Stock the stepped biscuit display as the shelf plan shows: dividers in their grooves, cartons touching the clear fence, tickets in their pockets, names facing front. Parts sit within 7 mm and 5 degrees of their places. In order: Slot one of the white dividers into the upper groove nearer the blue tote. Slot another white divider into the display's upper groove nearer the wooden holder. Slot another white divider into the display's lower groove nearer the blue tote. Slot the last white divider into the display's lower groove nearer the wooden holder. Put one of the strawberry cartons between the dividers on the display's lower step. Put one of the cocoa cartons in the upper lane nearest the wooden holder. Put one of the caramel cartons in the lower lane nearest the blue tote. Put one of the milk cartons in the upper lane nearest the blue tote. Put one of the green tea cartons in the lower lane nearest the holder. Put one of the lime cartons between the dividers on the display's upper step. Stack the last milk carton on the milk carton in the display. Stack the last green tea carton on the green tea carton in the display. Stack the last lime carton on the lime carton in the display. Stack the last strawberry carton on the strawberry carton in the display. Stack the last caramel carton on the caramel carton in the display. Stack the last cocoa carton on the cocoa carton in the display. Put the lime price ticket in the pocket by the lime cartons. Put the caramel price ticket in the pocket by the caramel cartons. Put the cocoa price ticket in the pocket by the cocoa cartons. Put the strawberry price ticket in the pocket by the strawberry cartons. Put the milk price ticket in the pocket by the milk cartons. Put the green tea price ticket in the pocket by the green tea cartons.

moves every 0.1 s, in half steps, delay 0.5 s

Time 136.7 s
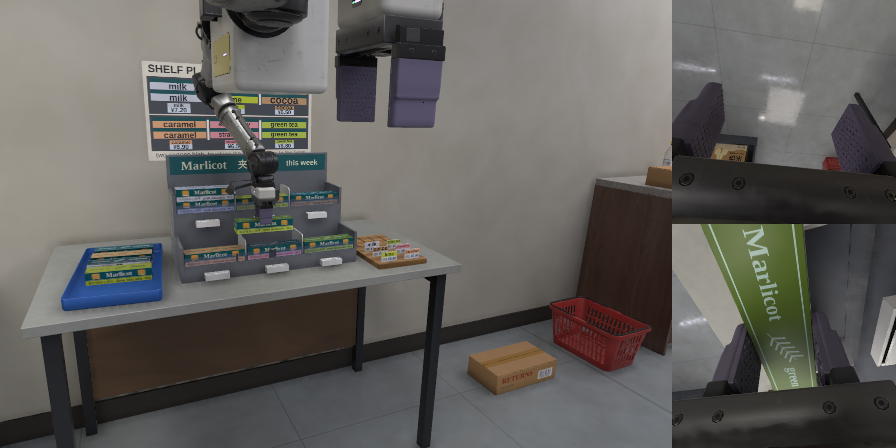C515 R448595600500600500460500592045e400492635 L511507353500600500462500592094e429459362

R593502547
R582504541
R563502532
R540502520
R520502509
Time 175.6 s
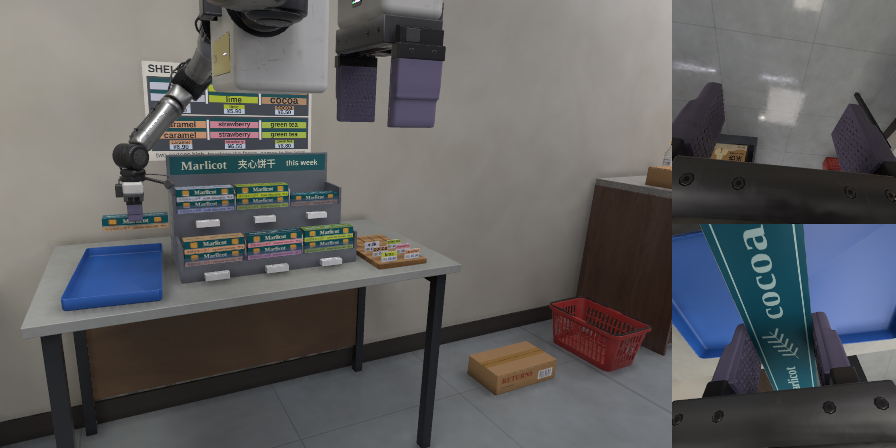C515 R356589578499600500537500407045e386488629 L511507353500600500462500592094e429458362

R599468547
R596468550
R596468552500498500500
R596466552
R596466552
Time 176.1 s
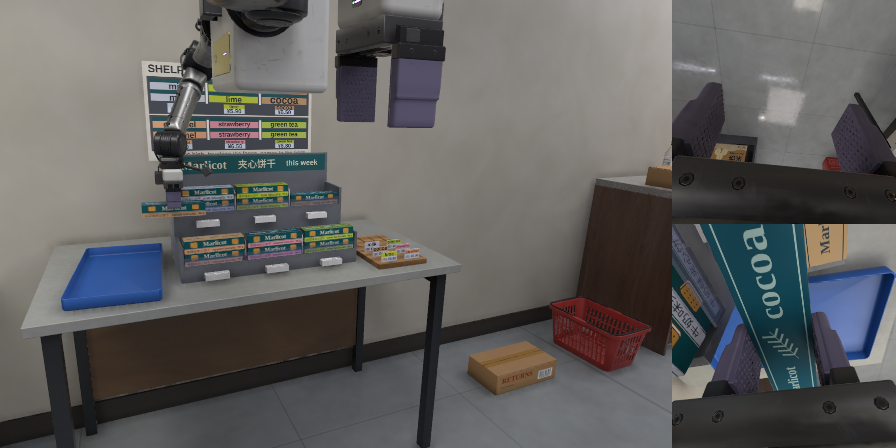C515 R384580584499600500538501408045e391473636 L511507353500600500462500592094e429458362

R595468554
R595468554e511470503
R595466554500498500500e511476503
R593466555e511482503
R594470559
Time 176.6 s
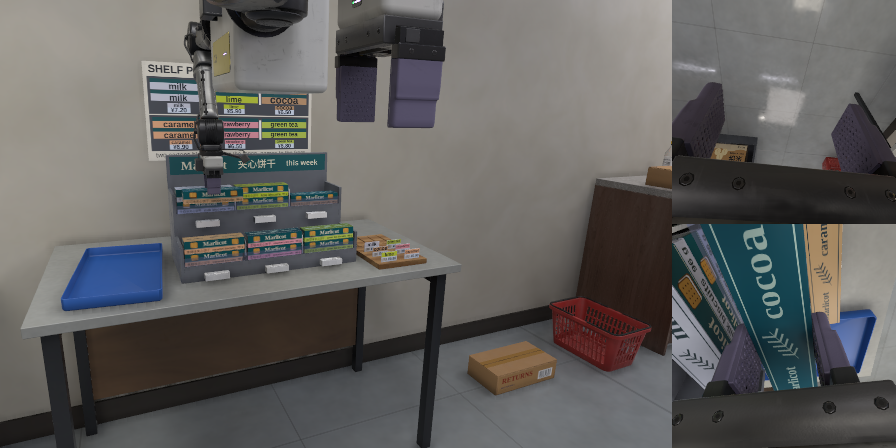C515 R409571597500600500540500408045e393457638 L511507353500600500462500592094e429458362

R591474562500498500500
R590480566
R586484571
R583492576
R582498579501498499500
